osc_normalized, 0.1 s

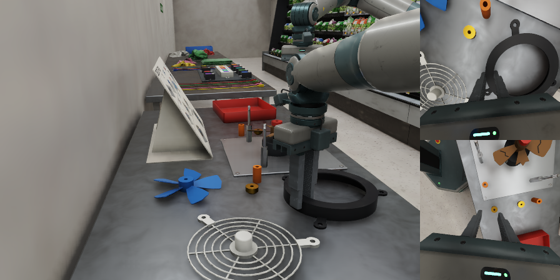R 519 -221 953, 0 0 -100, 100 3 0, 47. L 483 304 843, 1 0 -100, -64 -77 0, 23. Camera 469 959 1189, 29 -90 -32, -96 -29 -3

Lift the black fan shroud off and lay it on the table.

[0.000, 0.000, 0.000, 0.000, 0.000, 0.000, 0.27, 0.000, 0.000, -0.004, 0.004, 0.003, -0.001, 0.37]
